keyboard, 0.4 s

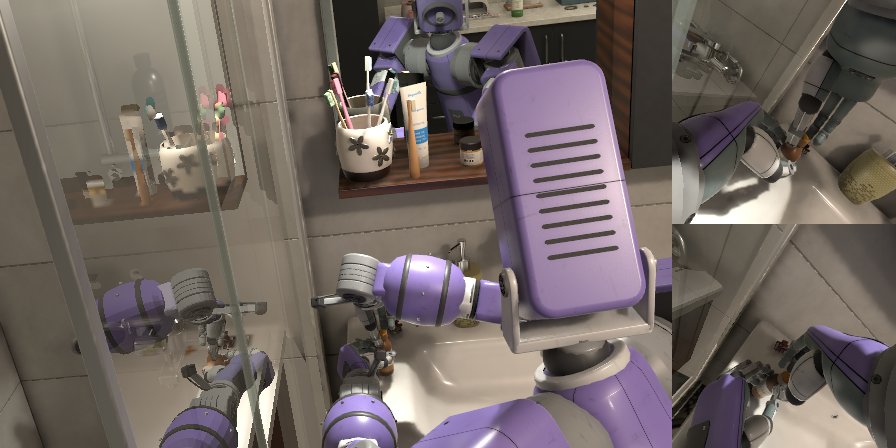R -21 843 1288, 13 99 5, 8 -6 100, 29, tips 14 27 124, 21 70 125, 4 72 125, -12 67 122. L -18 884 1290, 60 33 73, 76 6 -65, 25, tips 15 -25 124, 21 -65 125, 5 -65 126, -13 -61 121. Camera 938, -5 42 90, 99 12 0

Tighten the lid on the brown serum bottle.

R> d1 r1 w1 k1 q2 j2 x1 index 0 -2 1 middle 0 -1 0 L> x15
